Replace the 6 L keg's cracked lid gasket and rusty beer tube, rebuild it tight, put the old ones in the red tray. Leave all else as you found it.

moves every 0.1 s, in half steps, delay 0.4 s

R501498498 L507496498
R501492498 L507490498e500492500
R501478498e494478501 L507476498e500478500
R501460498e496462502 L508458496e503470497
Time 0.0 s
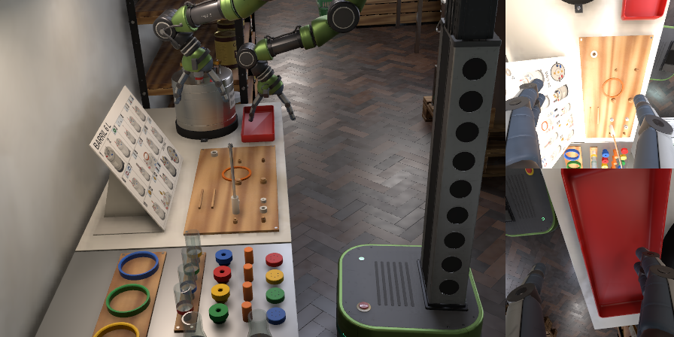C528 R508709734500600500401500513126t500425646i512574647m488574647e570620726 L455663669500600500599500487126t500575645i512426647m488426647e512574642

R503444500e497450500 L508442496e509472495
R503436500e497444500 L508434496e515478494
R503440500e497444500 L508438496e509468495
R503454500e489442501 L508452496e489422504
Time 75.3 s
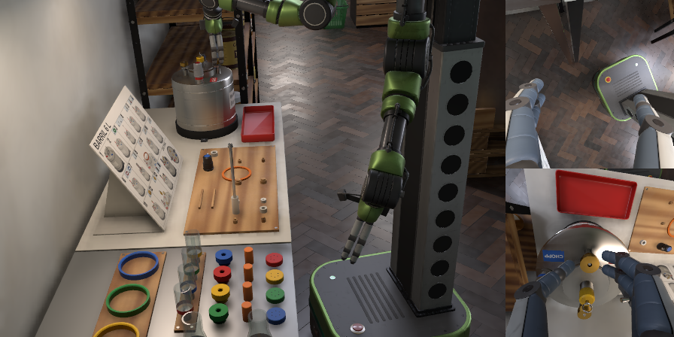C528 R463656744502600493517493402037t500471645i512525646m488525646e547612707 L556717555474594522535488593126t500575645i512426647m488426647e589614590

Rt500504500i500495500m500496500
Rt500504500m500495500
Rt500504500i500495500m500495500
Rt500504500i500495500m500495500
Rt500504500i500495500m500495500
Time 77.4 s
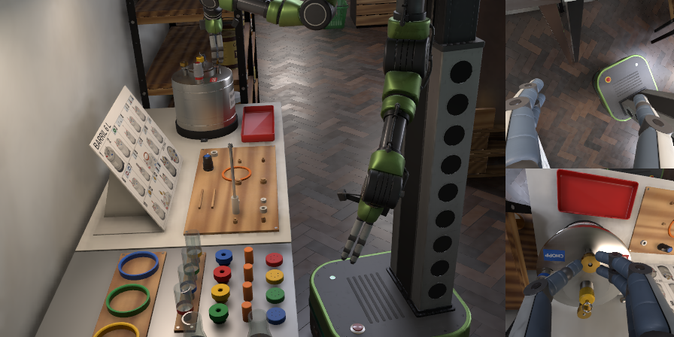C528 R463656744501600493519493402018t500481645i512516646m488516646e547612707 L556717555474594522535488593126t500575645i512426647m488426647e589614590

R503478500500478500500t500511496i500490497
hold
Rm500491497
R500496500
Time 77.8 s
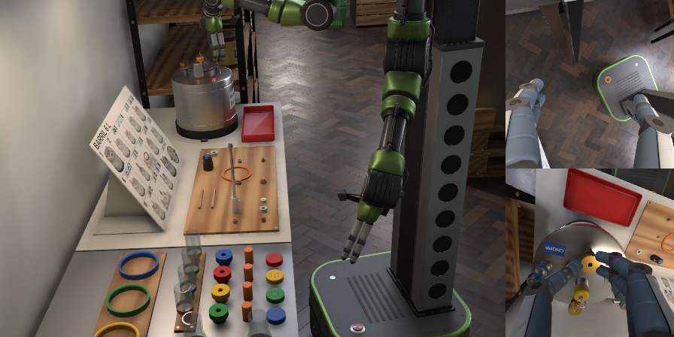C528 R463654744503600494538493408017t500481645i512516646m488516646e549612706 L556717555474594522535488593126t500575645i512426647m488426647e589614590

hold
hold
R504472498500498500500
R508446491
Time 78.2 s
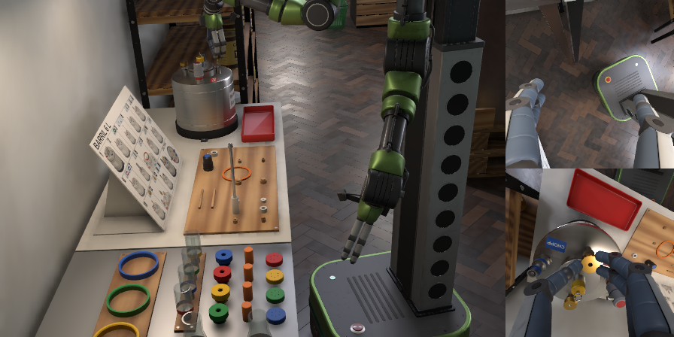C528 R463652744503600494543493410017t500481645i512516647m488516646e549612706 L556717555474594522535488593126t500575645i512426647m488426647e589614590

R519426467500494500500
R535426438500492500500
R553448409500490500500
R564474390500490500500t500513495i500489495m500490496
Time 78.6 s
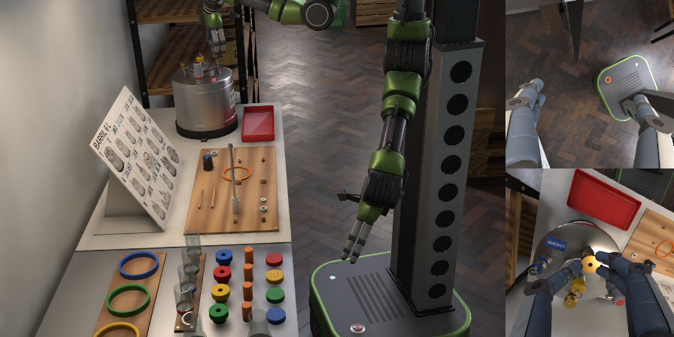C528 R463649744503600494544493410017t500481645i512516647m488516646e549612706 L556717555474594522535488593126t500575645i512426647m488426647e589614590

R569502381500490500500
R570520379498490499500
R569540386498490499500i500489496
R569558396497490500500
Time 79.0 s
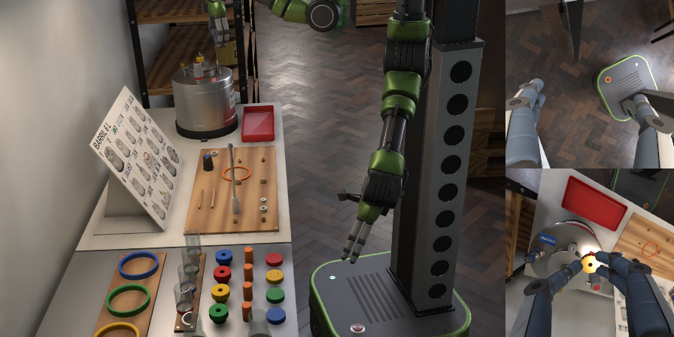C528 R470639732503600495548494412017t500482645i512516647m488516646e555614703 L556717555474594522535488593126t500575645i512426647m488426647e589614590

R566576406497490500500
R564590418497490500500
R559602427498490499500
R556612437500490500500
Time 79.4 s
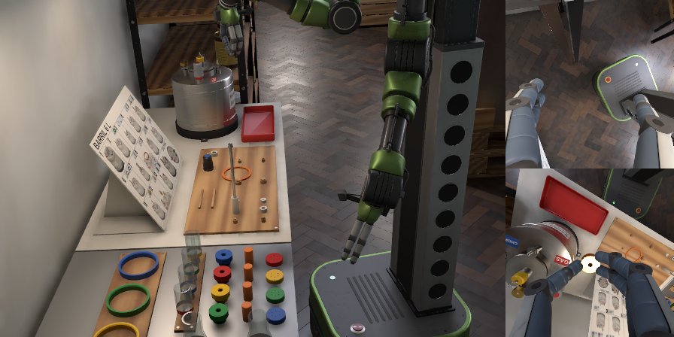C528 R481645713504600495553494415017t500482645i512516646m488515646e570614700 L556717555474594522535488593126t500575645i512426647m488426647e589614590

R554618446500490500500
R550624451499492502500
R547626458497492500500
R543628463497492500500
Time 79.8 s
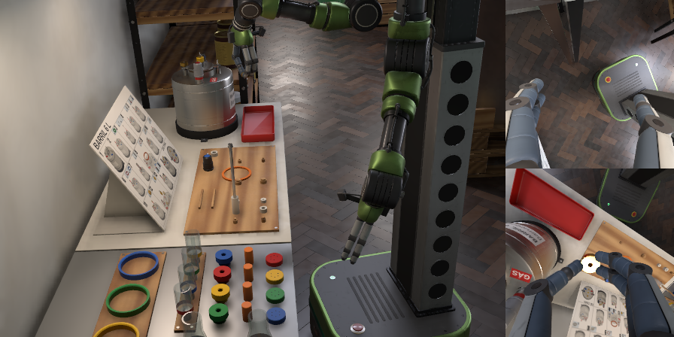C528 R490660700504600495557493418017t500482645i512516646m488515646e582613703 L556717555474594522535488593126t500575645i512426647m488426647e589614590

R535632469
R529632474500494500500
R521626481
R514614489500496500500
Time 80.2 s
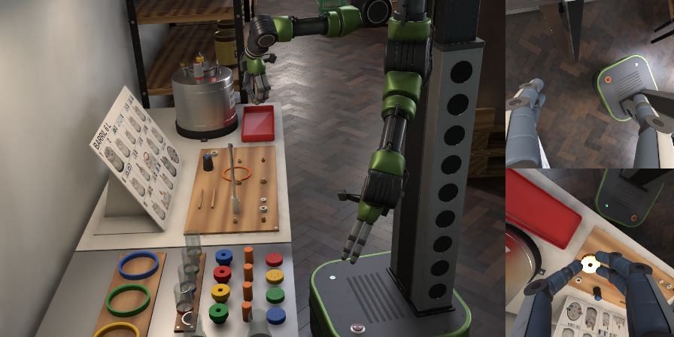C528 R498681692505600495561493421017t500482645i512516646m488515646e588612706 L556717555474594522535488593126t500575645i512426647m488426647e589614590

R508594493
R504574498499498502500
R503550500
R503530500
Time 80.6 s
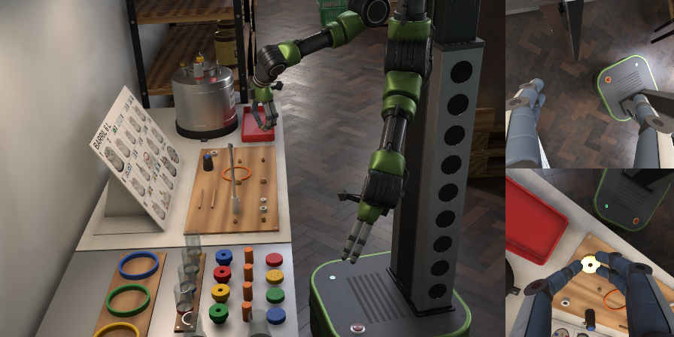C528 R502702689505600495563493423017t500482645i512516646m488515646e585613707 L556717555474594522535488593126t500575645i512426647m488426647e589614590

R503516500
R502506501
hold
hold
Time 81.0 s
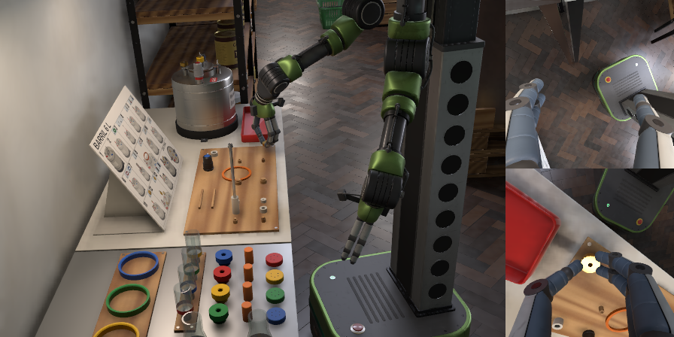C528 R502712688505600495564493424017t500482645i512516646m488515646e581614705 L556717555474594522535488593126t500575645i512426647m488426647e589614590

hold
hold
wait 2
R502500501
hold
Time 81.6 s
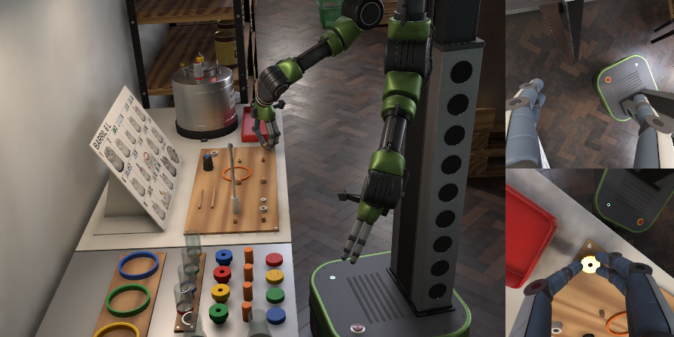C528 R502713688504600495564493424018t500481645i512516646m488516646e581614705 L556717555474594522535488593126t500575645i512426647m488426647e589614590

hold
Rt500506498i500494498m500495498
R502498501t500499500i500499500m500499500
Rt500498500i500501500m500501500
Rt500498500i500503500m500503500
Rt500497500i500504500m500504500
Rt500492500i500510500m500510500
Rt500490500i500512500m500513500
Rm500510500
hold
R502496501i500502500
R502472501500502500500
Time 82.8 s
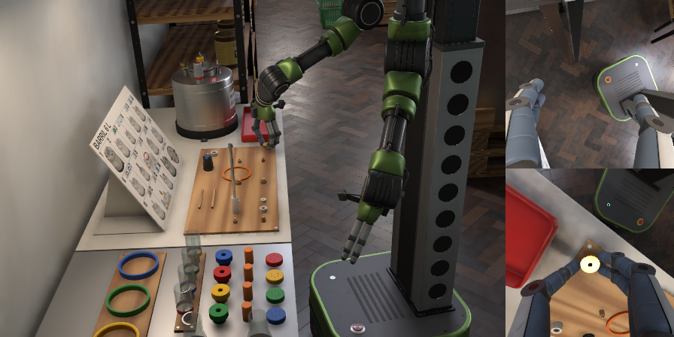C528 R502713689504600495564493424027t500476645i512521646m488520646e581614705 L556717555474594522535488593126t500575645i512426647m488426647e589614590

R500440503500504500500
R496404505500508500500
R492378509500512500500
R485364516500518500500
